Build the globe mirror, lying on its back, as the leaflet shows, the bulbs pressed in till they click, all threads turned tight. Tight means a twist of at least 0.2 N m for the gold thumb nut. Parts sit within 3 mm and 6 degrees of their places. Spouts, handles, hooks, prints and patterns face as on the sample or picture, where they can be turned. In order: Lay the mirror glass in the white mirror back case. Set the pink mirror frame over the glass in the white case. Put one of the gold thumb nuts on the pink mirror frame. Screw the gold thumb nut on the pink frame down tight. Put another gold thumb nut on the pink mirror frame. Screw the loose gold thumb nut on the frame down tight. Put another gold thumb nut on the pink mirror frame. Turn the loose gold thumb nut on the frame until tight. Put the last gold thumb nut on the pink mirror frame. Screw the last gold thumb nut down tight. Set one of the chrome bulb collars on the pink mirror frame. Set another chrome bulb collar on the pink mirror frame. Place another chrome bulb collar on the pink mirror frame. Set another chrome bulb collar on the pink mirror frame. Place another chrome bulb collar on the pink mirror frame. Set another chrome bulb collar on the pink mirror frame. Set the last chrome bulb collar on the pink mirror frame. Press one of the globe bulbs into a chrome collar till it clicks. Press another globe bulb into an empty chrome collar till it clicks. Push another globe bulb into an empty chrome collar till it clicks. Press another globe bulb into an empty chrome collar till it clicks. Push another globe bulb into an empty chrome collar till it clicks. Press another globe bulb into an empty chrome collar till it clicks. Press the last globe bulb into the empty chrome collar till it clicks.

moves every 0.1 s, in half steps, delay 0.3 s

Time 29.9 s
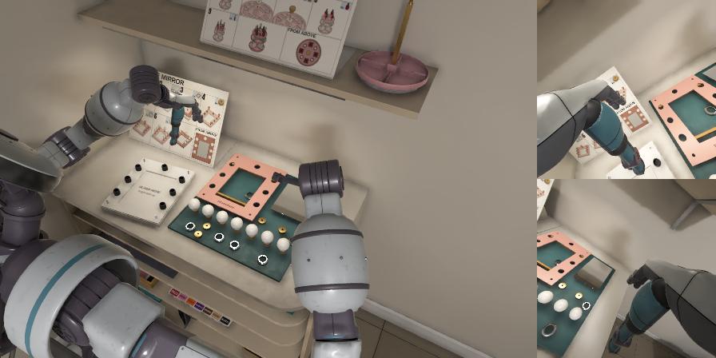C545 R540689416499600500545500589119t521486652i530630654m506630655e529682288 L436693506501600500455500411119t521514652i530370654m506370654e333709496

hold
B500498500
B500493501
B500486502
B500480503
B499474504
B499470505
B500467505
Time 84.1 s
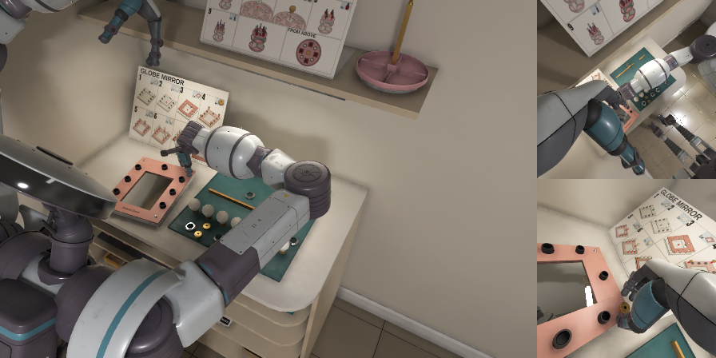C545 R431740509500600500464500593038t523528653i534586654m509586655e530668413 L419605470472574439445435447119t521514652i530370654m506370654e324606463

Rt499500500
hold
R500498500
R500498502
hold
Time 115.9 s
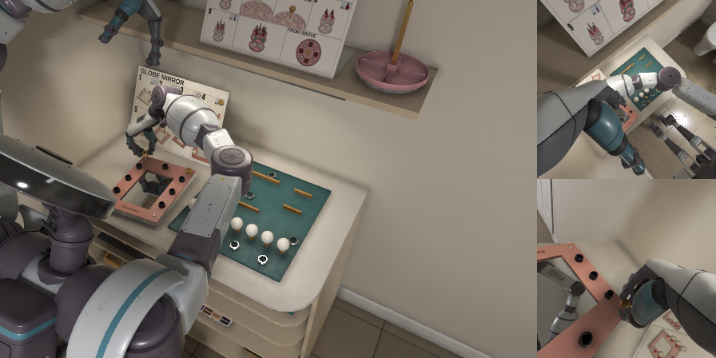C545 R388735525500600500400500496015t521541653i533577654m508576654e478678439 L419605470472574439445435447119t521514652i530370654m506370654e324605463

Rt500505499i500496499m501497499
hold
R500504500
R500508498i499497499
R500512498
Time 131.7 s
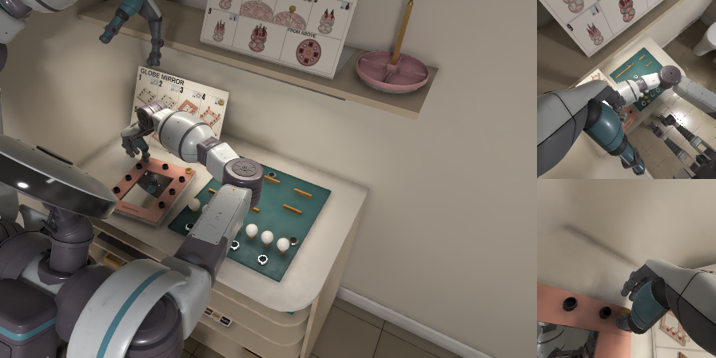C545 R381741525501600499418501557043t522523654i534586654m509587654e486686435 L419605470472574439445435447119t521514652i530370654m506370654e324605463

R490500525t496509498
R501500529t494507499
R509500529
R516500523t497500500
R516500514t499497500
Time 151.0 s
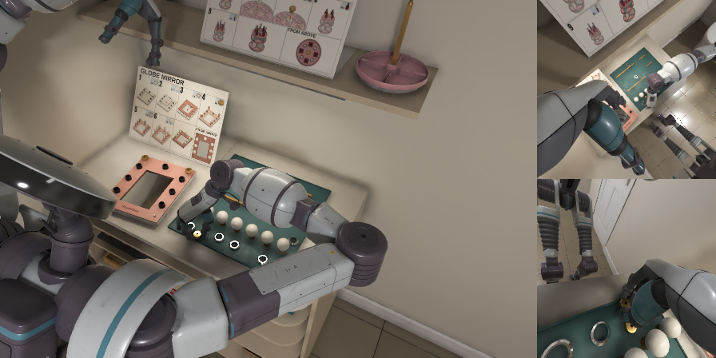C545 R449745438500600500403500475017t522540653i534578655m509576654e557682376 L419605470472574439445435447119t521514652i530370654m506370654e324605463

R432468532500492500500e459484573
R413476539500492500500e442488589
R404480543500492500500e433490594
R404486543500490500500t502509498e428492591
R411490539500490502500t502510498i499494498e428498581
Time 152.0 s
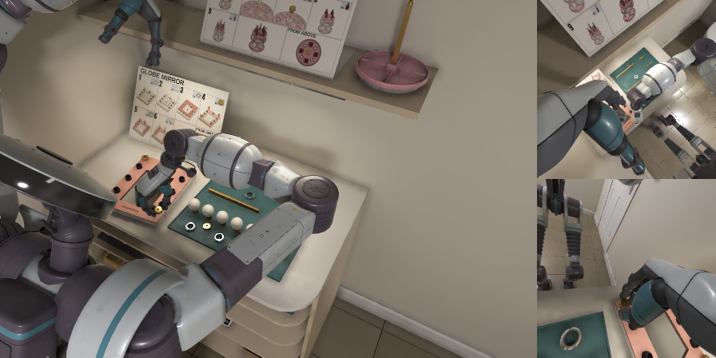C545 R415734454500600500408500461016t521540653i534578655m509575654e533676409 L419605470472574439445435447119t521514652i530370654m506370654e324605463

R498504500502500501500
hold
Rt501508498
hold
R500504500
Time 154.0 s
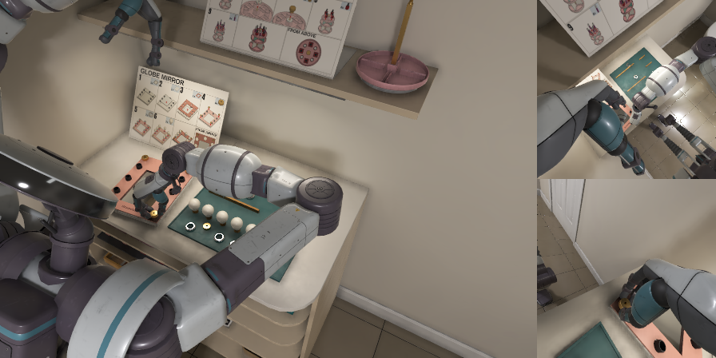C545 R411741455500600499400500506015t521540653i534578654m508574654e536675407 L419605470472574439445435447119t521514652i530370654m506370654e324606463

R499500496502568500500e510590483
R499500496502572500500e498604490
R500498498502576501500
R498498499502578501500
R498498499502572500500
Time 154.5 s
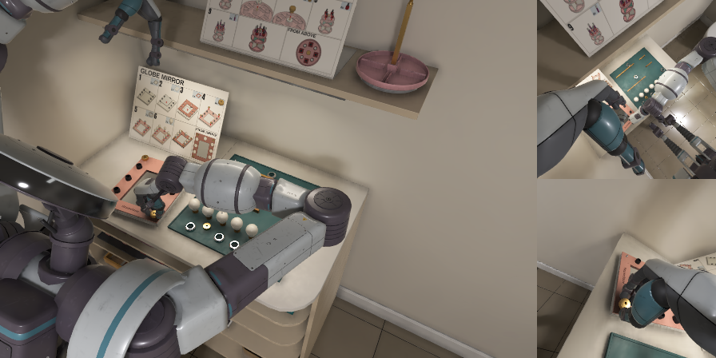C545 R412741454500600499422501563015t520541653i534578655m508574654e541679401 L419605470472574439445435447119t521514652i530370654m506370654e324605463

R498498499501558498500
R498498499501532498500
hold
Rt505511497
hold
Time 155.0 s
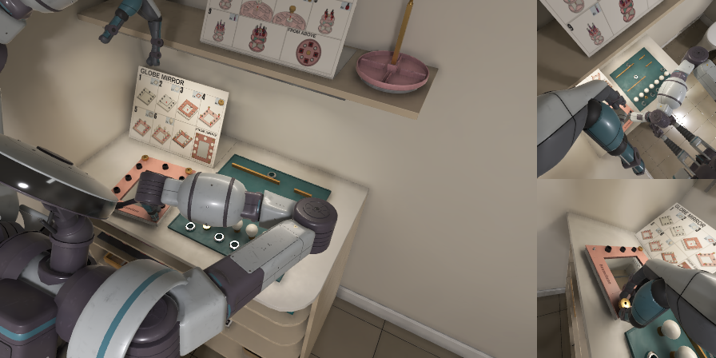C545 R411741453499600500472500596015t520540653i534577655m508574654e534693405 L419605470472574439445435447119t521514652i530370654m506370654e324605463

Rt504509498i499494498
Rt501503500i500498500m500499500
R498498500500496500500t499500500i500501500m500501500
R498498500500480500500t499500500
R497498503500460500500t500500499i500501500m500501500
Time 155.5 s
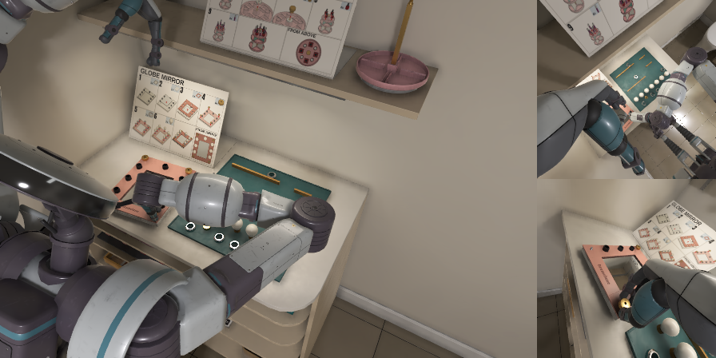C545 R411741453500600500473500596016t521540653i534578655m508574654e533694406 L419605470472574439445435447119t521514652i530370654m506370654e324605463

R497500503500440500500t500500499i500501500m500501500e533470475
R499500502500426500500t500498500i500503500m500503500
R500498502498422500500t501494500i500506500m500508500
R499496502498426500500t501491500i500506500m500509500e513452495
R499498502499432502500t501493500m501507500
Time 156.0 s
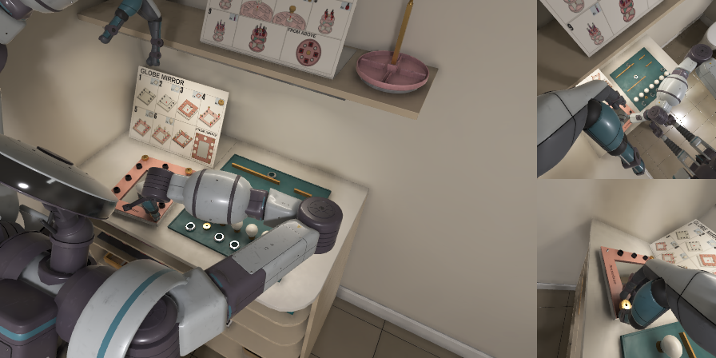C545 R411741454501600500442500581020t520537653i534579655m508576654e537690403 L419605470472574439445435447119t521514652i530370654m506370654e324606463

R500498502499434502500t500497500
R502500501498452500500e496492507
R500498502498478500500t500501500
hold
hold
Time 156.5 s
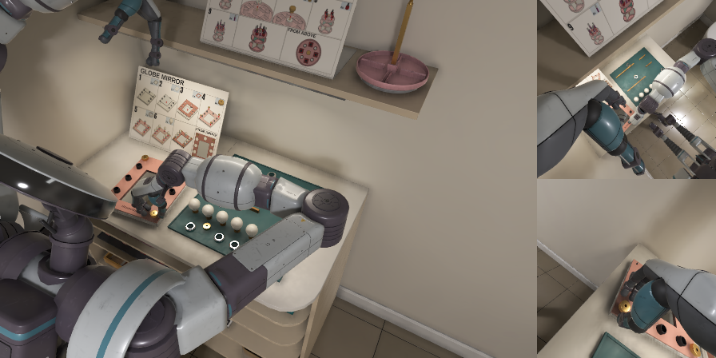C545 R410740454500600501405500530037t521529653i534586655m509586654e540681402 L419605470472574439445435447119t521514652i530370654m506370654e324606463

hold
hold
R484502494
R468502490
R466500488
R471500491
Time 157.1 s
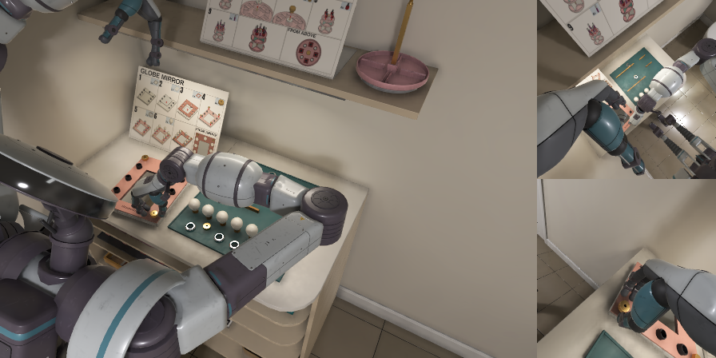C545 R410740454500600500403500525036t521530653i534586655m509586654e539680403 L419605470472574439445435447119t521514652i530370654m506370654e324605463

R472502497t501507499
R472502505t500509499
R477500514t498510499e480494520
R481500521t496509499
R491500527
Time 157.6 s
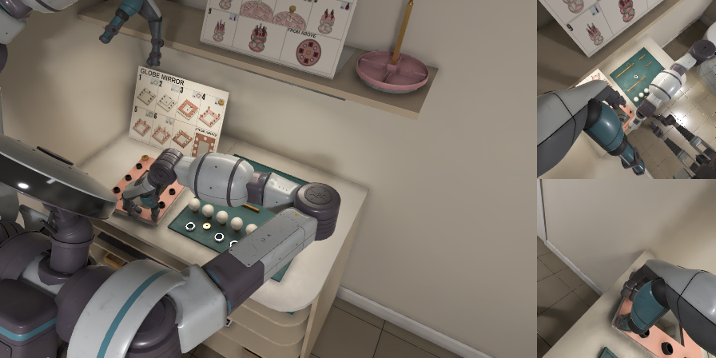C545 R403740451500600499403500526042t523523654i534586655m509586654e534681407 L419605470472574439445435447119t521514652i530370654m506370654e324605463

R499500529t493504499
R507500527t495501499
R512500522t498498500
R519500516t501496501
R521500511t502495501
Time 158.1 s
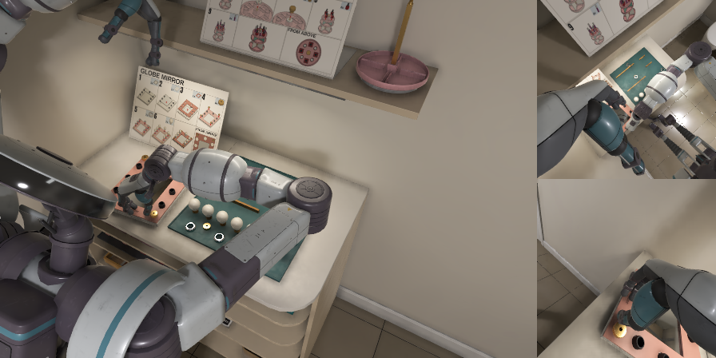C545 R399740456500600500403500526031t521535653i534586655m509586654e530680412 L419605470472574439445435447119t521514652i530370654m506370654e324606463

R523500502
R525500494t502495501
R523500486t502494501
R518500481t503494501e518494483
R510502475t504494501e515492486
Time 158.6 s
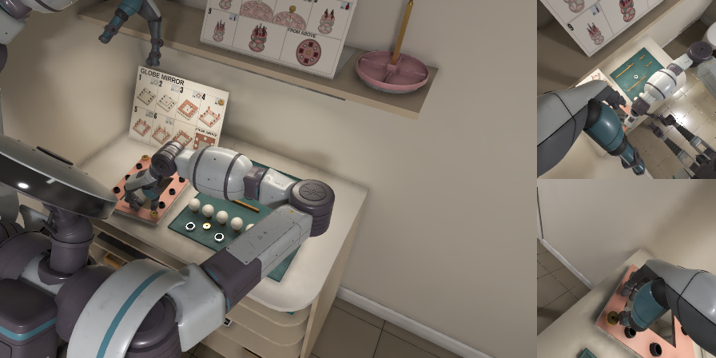C545 R404740460500600500403500525032t520534653i534586655m509586654e532681410 L419605470472574439445435447119t521514652i530370654m506370654e324606463

R503502472t505497501
R495502472t506499500
R488500476t505502500
R481500482t503504500
R477500490t501505499
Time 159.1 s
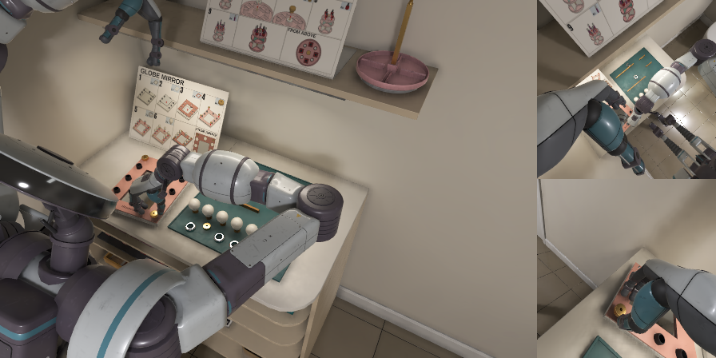C545 R408740456500600500403500525041t520525654i534586655m509586654e537680405 L419605470472574439445435447119t521514652i530370654m506370654e324605463

R472500497t500507499
R474500505t498506499
R479500514t497507499
R482500519t495506499
R490500525
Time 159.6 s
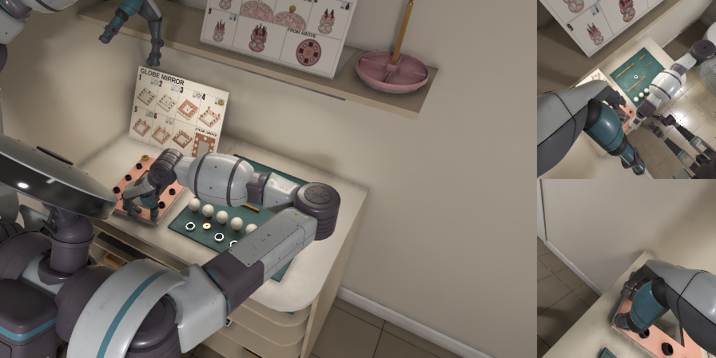C545 R403740452500600500403500525040t526526654i534586655m509586654e534681408 L419605470472574439445435447119t521514652i530370654m506370654e324605463

R497502528t493502500
R507500527t493500500e499496502
R514500523t495498500e502492500
R519500516t499497500
R521502511t501496501
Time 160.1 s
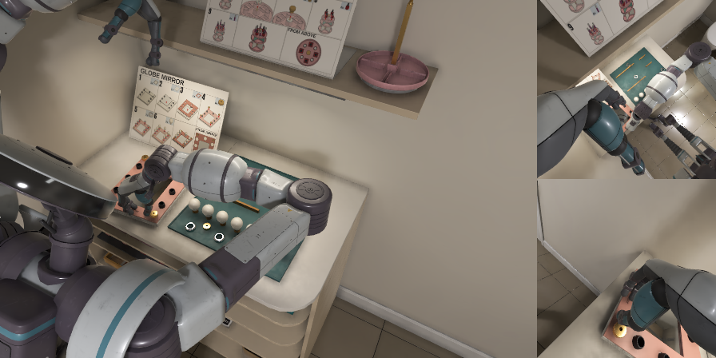C545 R399740456500600499403500526031t523534653i534586655m509586654e530681411 L419605470472574439445435447119t521514652i530370654m506370654e324605463

R523500502t503496501
R524500496
R521500486t503496501
R518500481t504495501
R512500474
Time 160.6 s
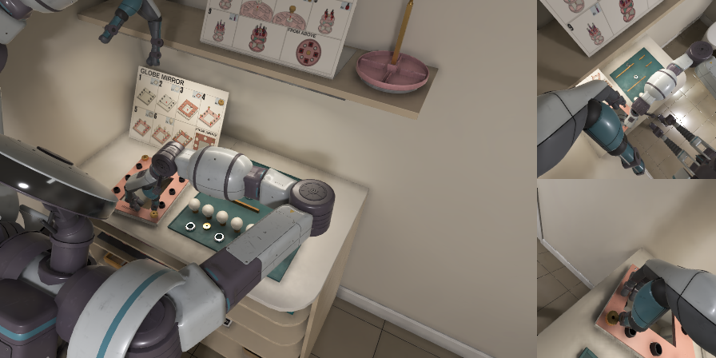C545 R404740460500600500403500525033t519533653i534586655m509586654e532681409 L419605470472574439445435447119t521514652i530370654m506370654e324606463

R505500472t506497500
R509500479
R515500488t505502500
R513500495t501503500
R506500499t498503500
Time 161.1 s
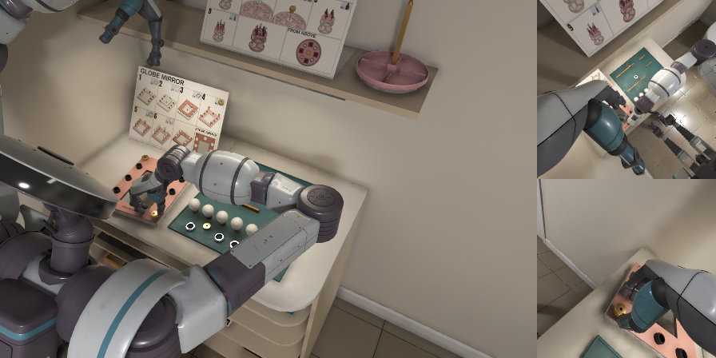C545 R408740456500600500403500525040t520526654i534586655m509586654e537681405 L419605470472574439445435447119t521514652i530370654m506370654e324606463

hold
Rt498501500
R496500499
R484500494e490492511
R470502489
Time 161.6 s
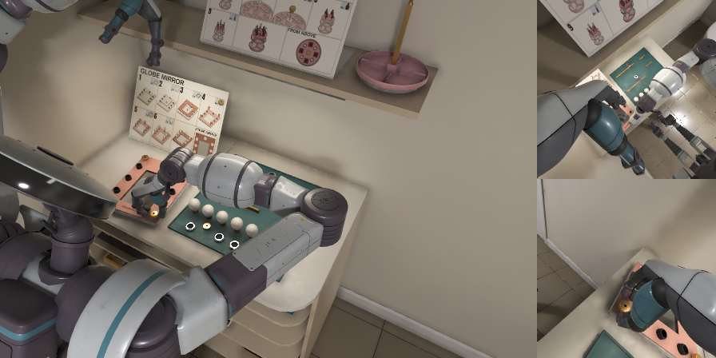C545 R410740454500600500403500525036t522530653i534586655m509586654e539681403 L419605470472574439445435447119t521514652i530370654m506370654e324606463

R468502488
R473502491
R472502497t500507499
R472500505t499509498
R477500514t498510498
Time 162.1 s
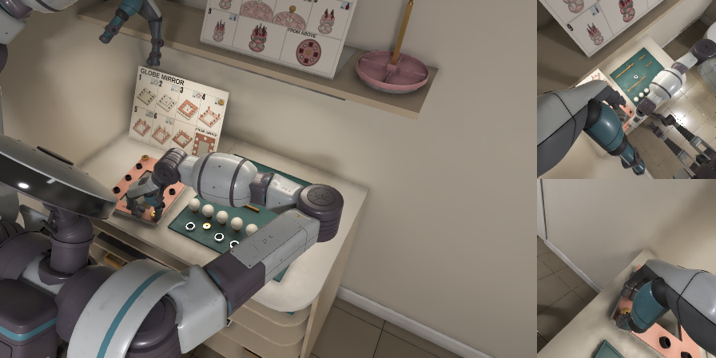C545 R406740453500600500403500525041t521525654i534586655m509586654e536680406 L419605470472574439445435447119t521514652i530370654m506370654e324606463

R481500521t496509498
R490502525t494507499
R499502529t493504499
R507500527t496499500e497496503
R512500522t500496501e502494500
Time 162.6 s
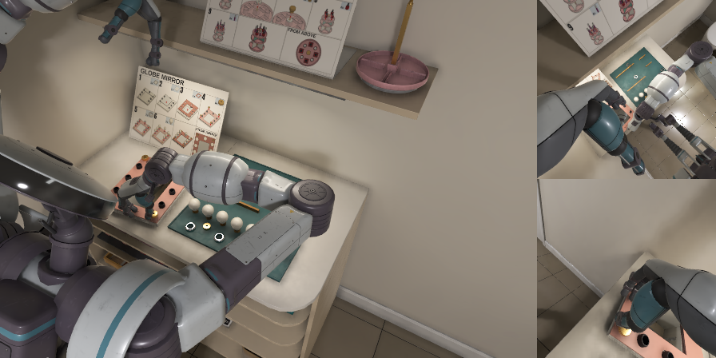C545 R399740453500600499403500526035t526531653i534586655m509586654e531681410 L419605470472574439445435447119t521514652i530370654m506370654e324606463

R516500514t501495501
R521502509
R526500504t502495501
R528502495t502494501
R524502488t502493501
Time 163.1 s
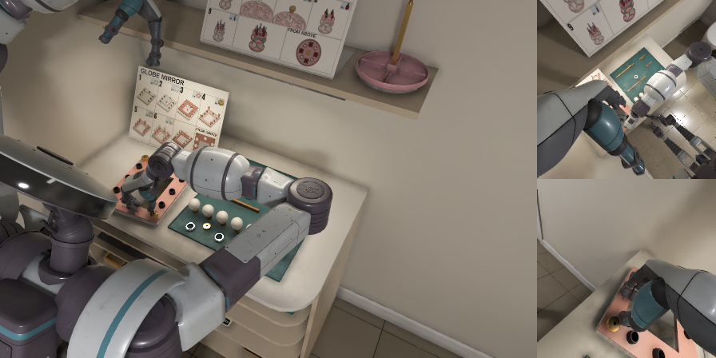C545 R401740460500600500403500525032t520534652i534586655m509586654e531681411 L419605470472574439445435447119t521514652i530370654m506370654e324606463

R518500481t503493501
R512500474t504494501
R503500470
R493502473t504500501
R488500476t503502500
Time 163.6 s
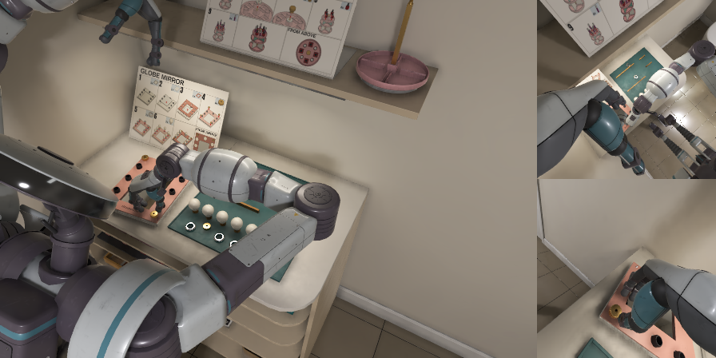C545 R407740459500600500403500525037t519529653i534586655m509586654e535681407 L419605470472574439445435447119t521514652i530370654m506370654e324606463

R481500484t502504500e494492508
R477500490t501506500
R474500496t500507500
R474500505t499508499
R479500514t498508499
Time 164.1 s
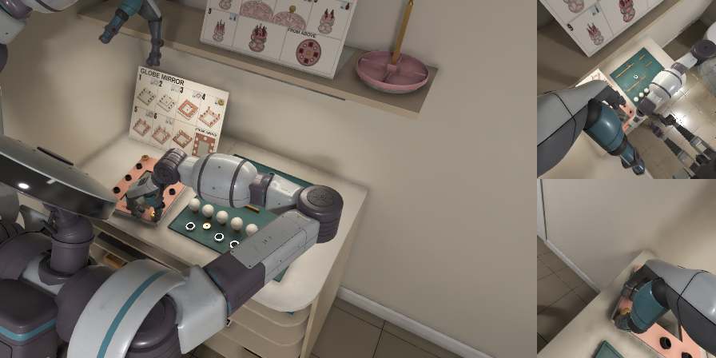C545 R406741453500600500403500525042t523524654i534586655m509586654e536681406 L419605470472574439445435447119t521514652i530370654m506370654e324606463

R483500521t496507498
R490502525t495505499
R499502527t494502499
R506500525t495499500
R512500524t497498500
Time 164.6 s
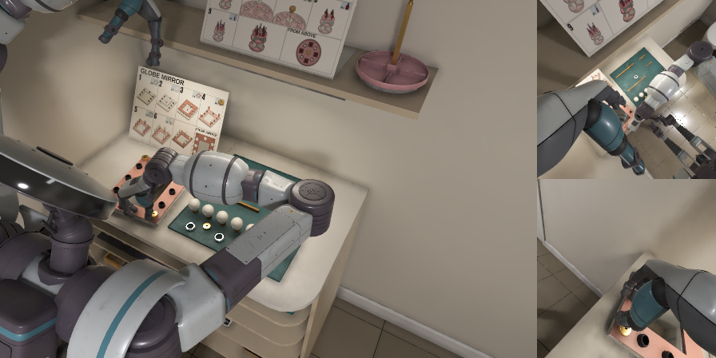C545 R399740453500600499403500526034t526532653i534586655m509586654e531681410 L419605470472574439445435447119t521514652i530370654m506370654e324606463

R519500516t498496500
R521500511t500496500
R524500504t502496501e517494485
R526500495t502494501
R523500486
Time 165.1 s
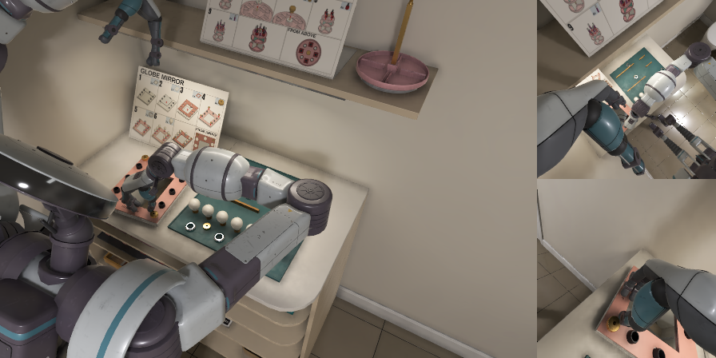C545 R401741460500600499403500525032t519534652i534586655m509586654e531682411 L419605470472574439445435447119t521514652i530370654m506370654e324606463

R517502479t503496501
R510502477t504496501
R504500474t505498501
R509500479
R515500488t505502500
